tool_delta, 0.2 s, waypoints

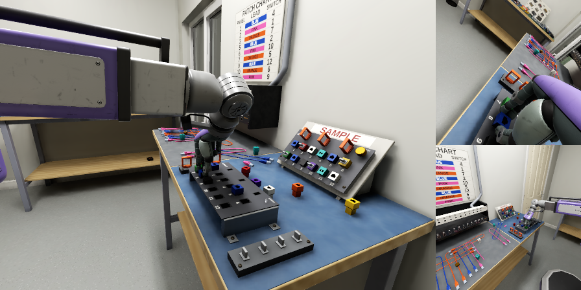R -34 221 502, -3 100 1, -38 -2 93, 18, tips 15 31 122, 24 63 123, 7 63 122, -8 29 65, -17 31 57. Base. Camera 285, 0 29 96, 100 -2 0

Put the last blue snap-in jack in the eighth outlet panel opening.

R500501501500500500502t500499500i500501500m500501500r500500499l500500501 B500500500
